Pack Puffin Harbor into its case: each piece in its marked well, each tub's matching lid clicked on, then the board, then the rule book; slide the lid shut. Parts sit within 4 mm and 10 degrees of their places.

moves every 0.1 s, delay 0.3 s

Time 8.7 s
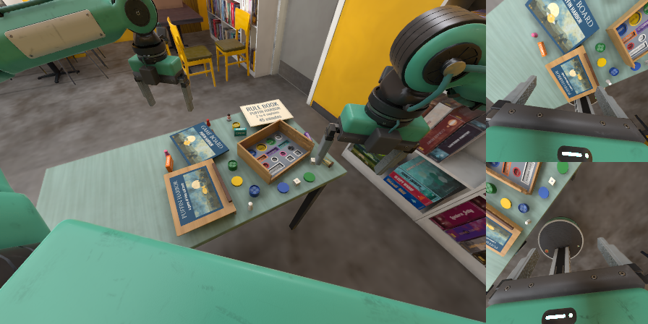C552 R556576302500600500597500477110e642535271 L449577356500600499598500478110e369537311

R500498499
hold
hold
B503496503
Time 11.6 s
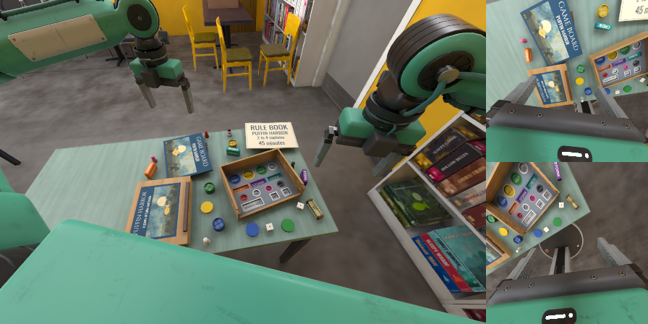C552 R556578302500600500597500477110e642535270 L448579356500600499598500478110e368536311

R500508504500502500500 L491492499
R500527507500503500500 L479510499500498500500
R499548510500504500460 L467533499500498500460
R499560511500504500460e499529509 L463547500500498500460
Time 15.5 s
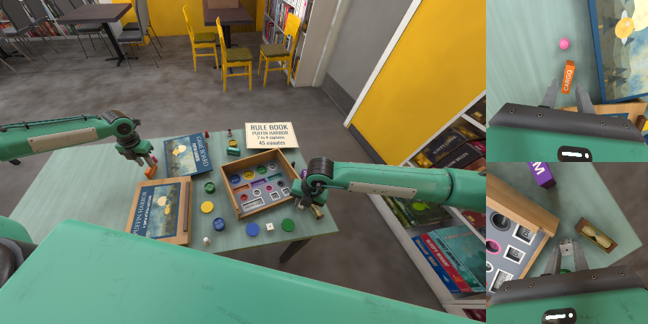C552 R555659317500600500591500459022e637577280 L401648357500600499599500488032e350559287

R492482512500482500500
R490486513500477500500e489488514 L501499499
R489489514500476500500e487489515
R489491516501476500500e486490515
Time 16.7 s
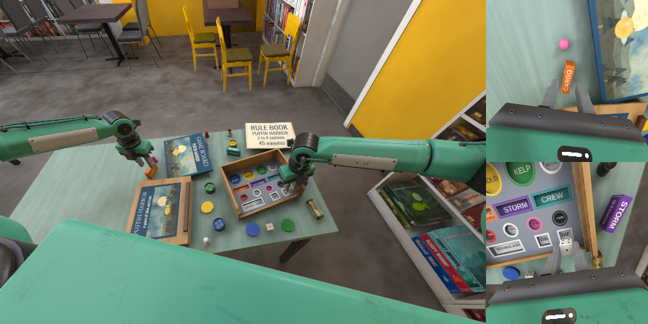C552 R545649332500600500594499533022e626569292 L401648357500600499599500488032e350559287

R501499498
hold
hold
hold
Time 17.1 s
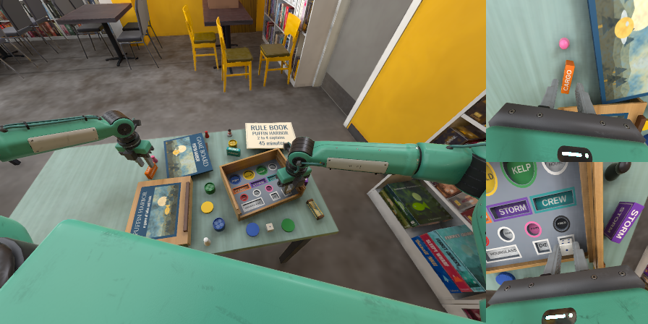C552 R545654333501600501593499536022e624571293 L401648357500600499599500488032e350559287

R500501500499500500500 L501506499
R500503500499499500500 L501514500
R501505499 L501517501
R501505499 L502516500
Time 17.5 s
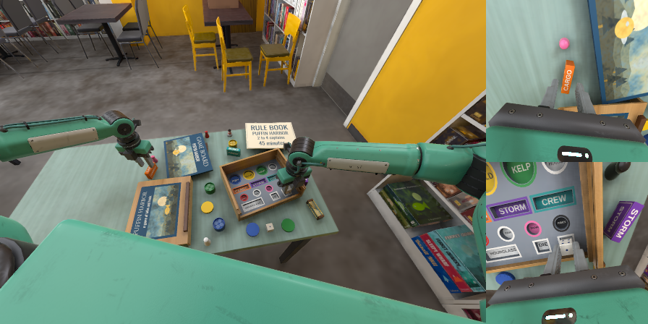C552 R545654333501600501593499536022e625571293 L401648357500600500599500488032e350559287

R501503499 L502510499
R501503499 L500504498500500500481
R501504499 Le502498505
R500504499 L501499499
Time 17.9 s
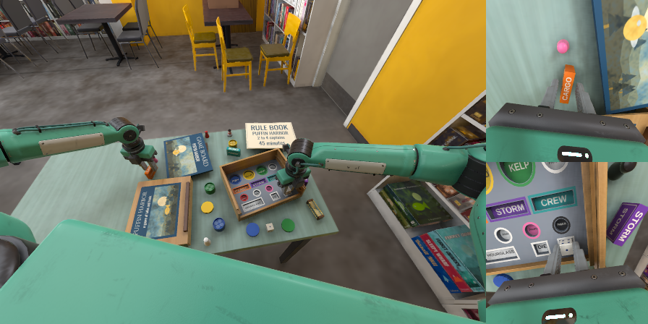C552 R545656333501600500593500536022e624572293 L401656357500600499599500488032e351561290

hold
hold
hold
R501499499500500500510 L502490499
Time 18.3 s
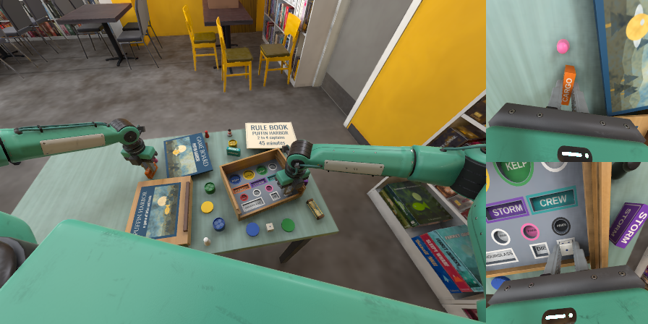C552 R545658333501600500593499536022e624573293 L401657358500600499599500488016e351560290

R501499499500500500508 L505481498500501500500
L520474495500507500500
R501498499 L536471491500513500500
R501492499 L549475488500515500500
R501482500e500497500 L556481487500516500500e515493527
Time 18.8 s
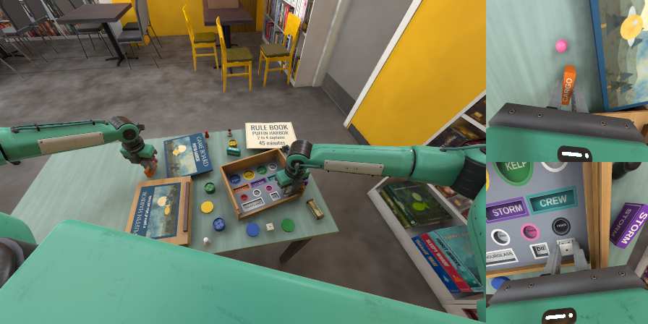C552 R545658333501600500593499536022e624573293 L402653357500600499599500488016e351560289

R502467503e503483500 L558485487500517500500e520491531
R504456508500501500500e502473502 L558485487500518500500
R507455516500505500500 L558486486500518500500
R509463525500510501500 L558486486500518500500
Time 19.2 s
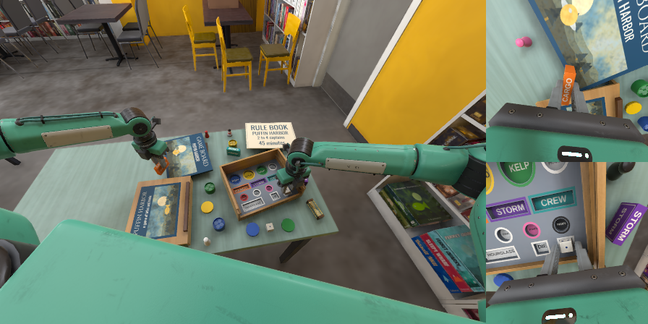C552 R545654333501600500593499536030e624572293 L421643353500600499594500466016e355558296

R513476533500517500500 L559486486500518500500
R515489538500523500500 L559486486500518500500e539493538
R516502540501525500500 L558487486500518500500e543491537
R516512541501524500500 L558486486500518500500e546492535
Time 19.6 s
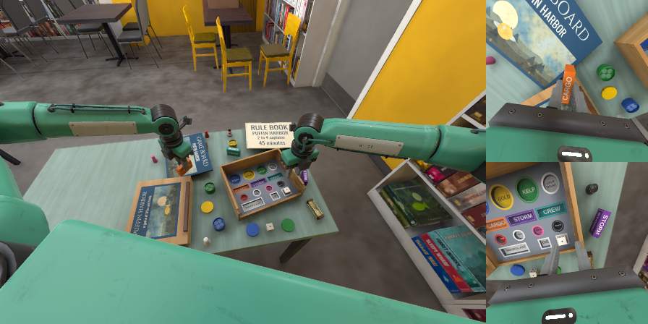C552 R547636340500600500596500529030e626562293 L446637347499600500581500442016e366555311

R513525533501517500500 L558487486500519499500e549493532
R509533523501510500500 L558491486500520499500e553495530
R506530511 L552507487500518500500e551504526
R502520503 L543524489500514500500e547514521
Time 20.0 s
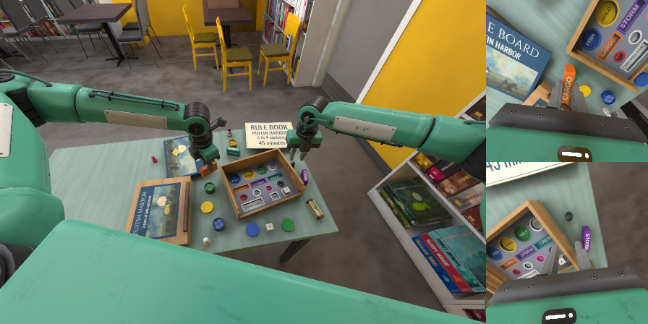C552 R554636358500600500600500493030e621563296 L472631341499600500562501422016e384551327

R500510499 L529539492500508500500
L514545496500503499500
L504538498
R499499499 L500524500
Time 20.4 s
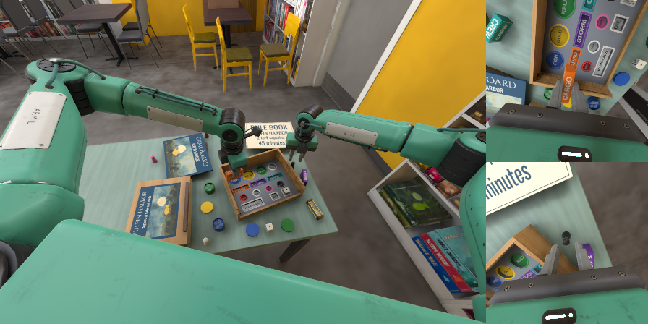C552 R556649364500600500599500484030e617570298 L494635336499600500539500408016e406553338

L499511500
hold
hold
hold
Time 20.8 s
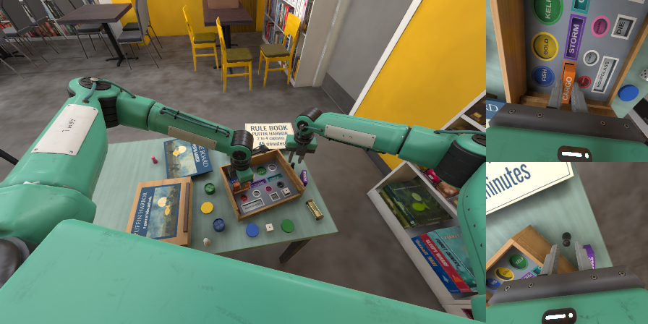C552 R556650364500600500599500485030e618570298 L498652335499600499537500407016e412563340

L500499499
hold
L499500499
hold
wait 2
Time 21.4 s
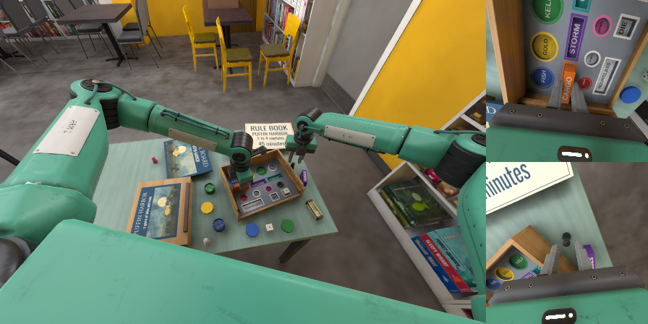C552 R556650364500600500599500485030e617570298 L498652335500600500537500407016e412564340

R500506499 L500498498
R500513500 L500497498
R500515500 L500499499
R499513499 L500502499
R499509499 L500504499
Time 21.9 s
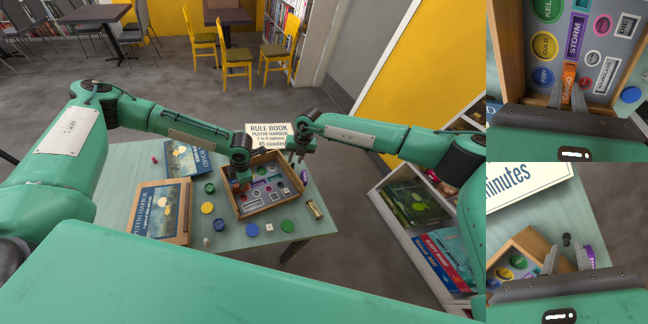C552 R556651365500600500599500485030e617571298 L498653335500600499537500407016e412564340

R500504499500500500482 L500504499
L500504499
L500503499
hold
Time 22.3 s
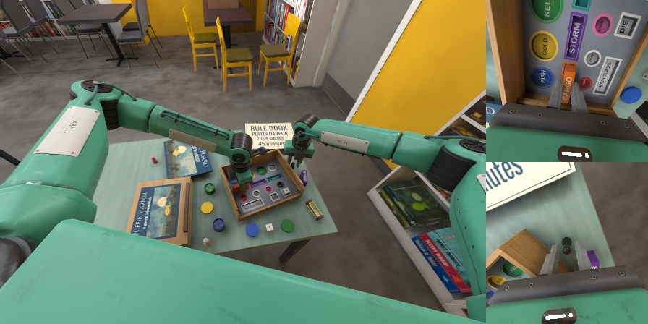C552 R556657365500600500599500485030e616574298 L498653335500600500537500407016e412565340

R500499499500500500497 L500500499
hold
hold
R500490499 L500499499500500500508
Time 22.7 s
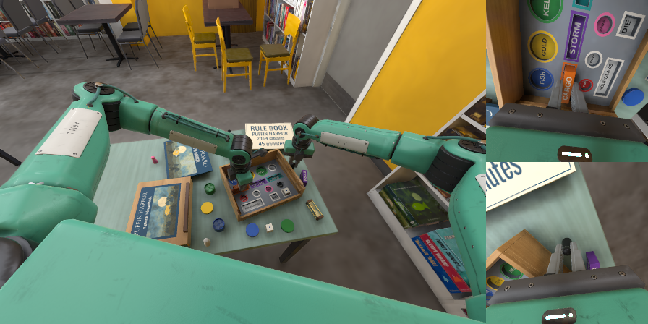C552 R556658365500600500599500485014e616574298 L498655335500600499537500407016e412566340

R500479499
R499462497
R495451491 L500498499
R487449481 L500493499
R479459469 L498484499
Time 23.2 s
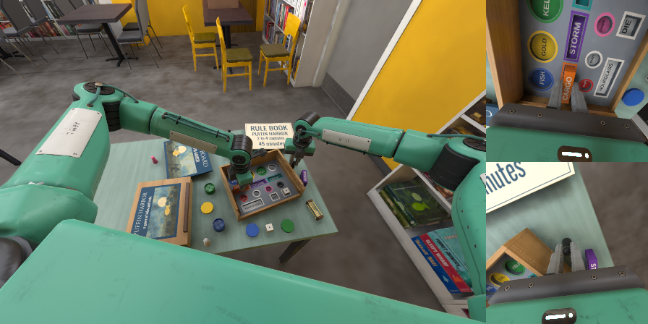C552 R556653365500600500599500485014e617572298 L498655335500600499537500407016e412566340

R473484459 L492472499
R471512456 L484464499500501500500
R476534464 L469469499500507500500e468479488
R483544476 L456481500500512500533e455485481
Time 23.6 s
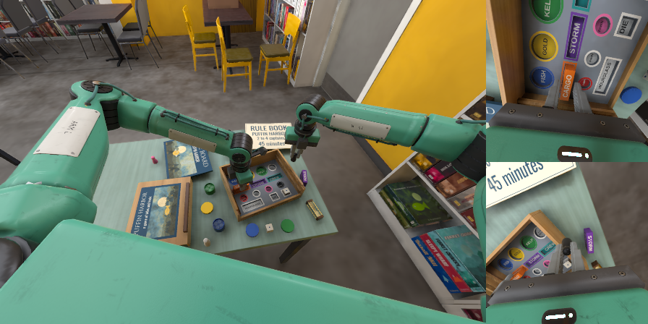C552 R551634357500600500599500485014e620562297 L498652335499600499537500407024e411564340

R491537488e493518503 L449496500500514500500e451494477
R497524495 L449509500500514500500e457502475
R499510499 L460523500500510500500e469508481
L473532499500506501500
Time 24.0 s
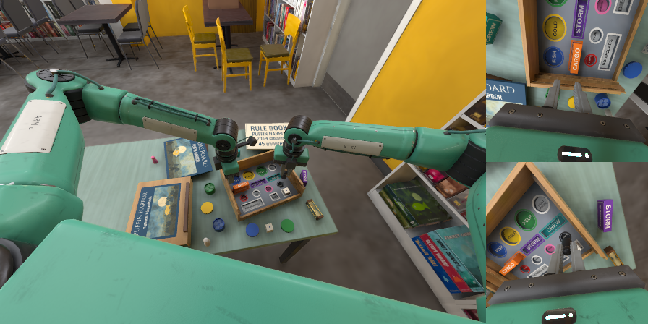C552 R541645343500600500599500485014e619568297 L485639335500600500528500404035e397555334

L486527500
L495518499
L500508499
R501499499 L501502499
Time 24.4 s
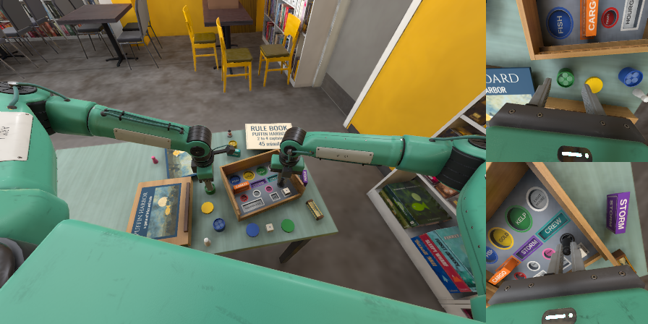C552 R540652341500600500599500485014e618571298 L468649336500600499512499401057e382559326

hold
hold
R501501499 L501503499
R501503499 L500508499
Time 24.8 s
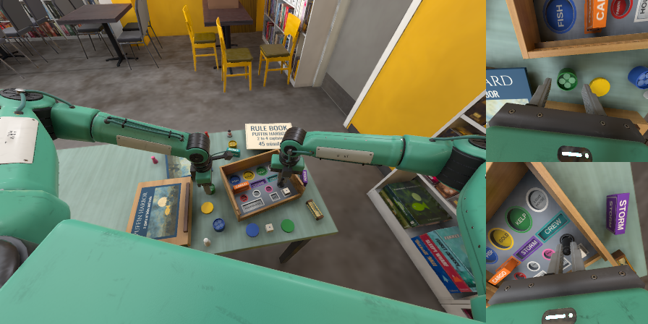C552 R540652342500600500599500485014e618571298 L466654336500600500512500401057e382562325

R500504499 L500510499
R500504499 L501509499
R500503499 L501506499
R500503499 L501503499500500499481
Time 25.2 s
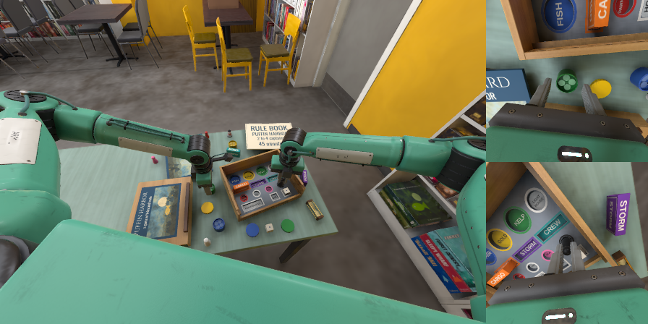C552 R540653342500600500599500485014e618572298 L466656336499600499512499401057e382563326

R500504499
R501504499
L500499499
hold
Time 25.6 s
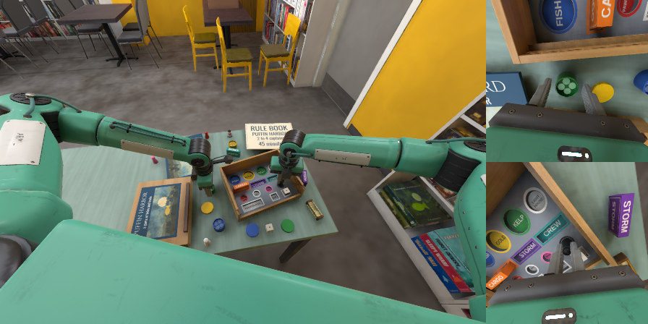C552 R540655342500600500599500485014e618573298 L466659336500600499512499401047e383564326

hold
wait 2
R500499499500500500508 L501490499
L501479499
L505463501e498481500
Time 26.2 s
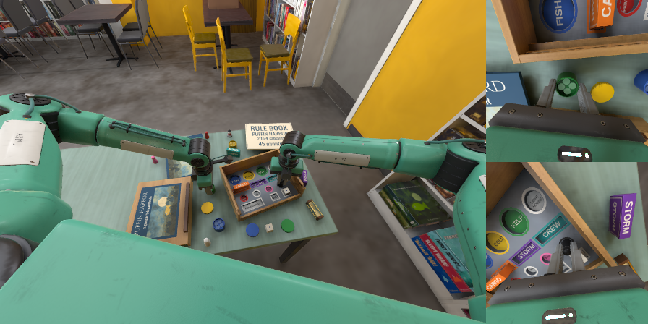C552 R540656342500600500599500485014e618574298 L466659336500600499512499401040e383564326

R501498499e500501500 L511450503500501500500e503475503
R501490498 L522452507500506500500e513478509
R502479498 L533463512500513500500e527484517
R506462495 L543481517500519501500e542490525
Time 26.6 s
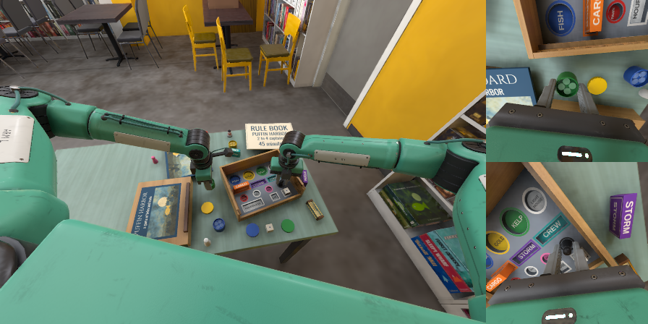C552 R540656342500600500599500485022e618574298 L468647336501600500512499401040e382560325

R512452489500498500500 L550497520500523501500e549499527
R523463477500490500500 L555506521500525500500e557505526
R534483467500481500516 L557509521501524500500e557508522
R541503460500477500500 L558510522501524500500e559510519
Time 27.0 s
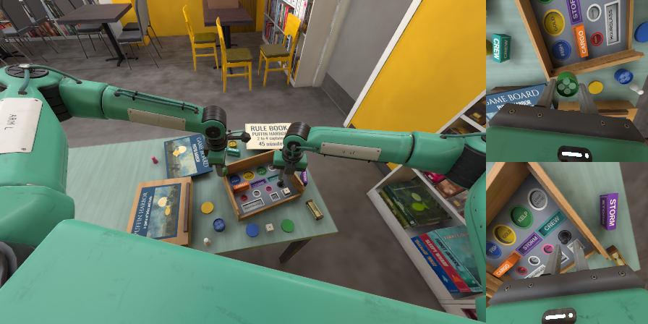C552 R542644340500600500599500485022e620569297 L483635343500600499490499401040e392553332

R543518458500478500500 L556514522500523500500e558514514
R539528461500479500500 L547524519501519499500
R532534467499481500500 L535534514501515499500
R519529480499489500500 L519530509501509499500
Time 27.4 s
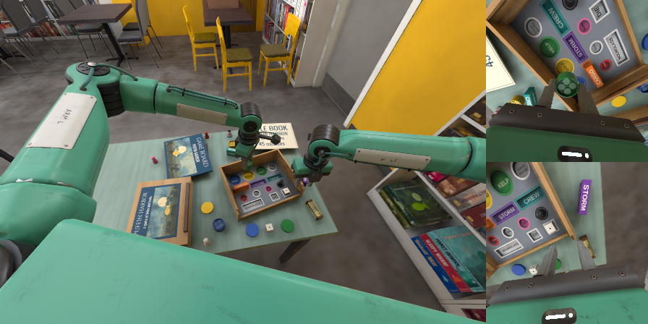C552 R556640326500600501599500513038e634563285 L508640352499600499454499411040e417556341

R507522491500496500500 L505523503
R500512497 L498512501
R499503499
hold
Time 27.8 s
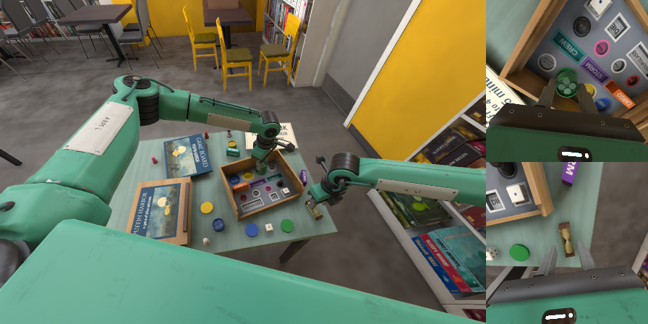C552 R568653314499600500594500534038e644567271 L521652358499600499438499421040e434564344

L499500499
hold
hold
R498498500 L498499500
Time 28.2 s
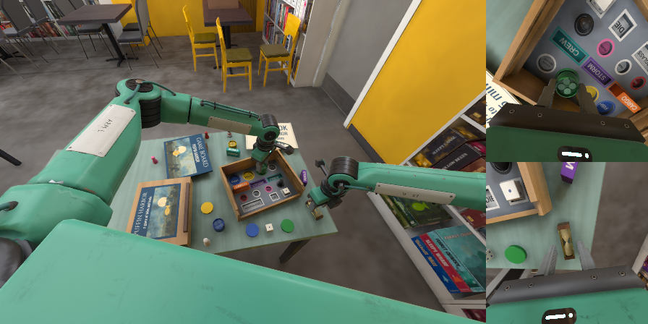C552 R568655314500600500594500535038e645569270 L521654358500600499438500421040e435566344

R497498500
R498499500 L498499499
hold
hold
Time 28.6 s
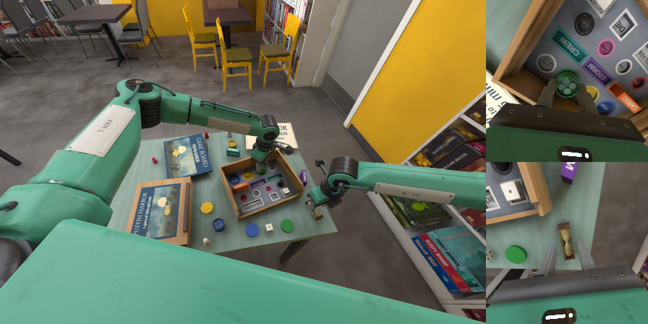C552 R568655314500600500594500535038e645569270 L521654358500600499438500421040e435566344

hold
R499504499 L499501499
R499509499 L500503499
R499511499 L500504499
R500510499 L499503500
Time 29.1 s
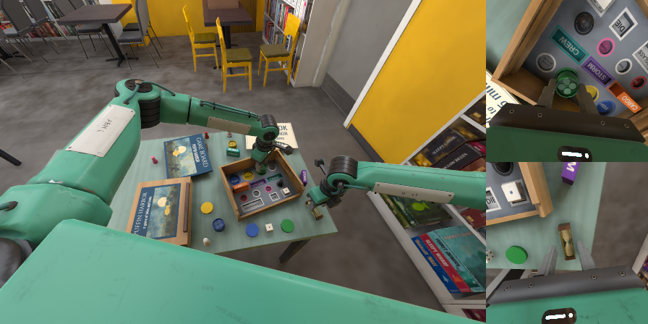C552 R568655314500600500594500535038e644569271 L520654358500600499438500421040e434566344

R500507499 L499503499
R499504499500500499482 L499503499
L499504499e503501500
L499504500
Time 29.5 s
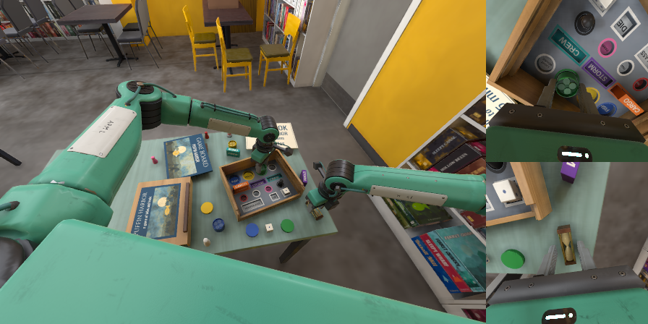C552 R568659314500600500594500534038e644571271 L520656358500600499438500421040e435567343

hold
hold
hold
hold
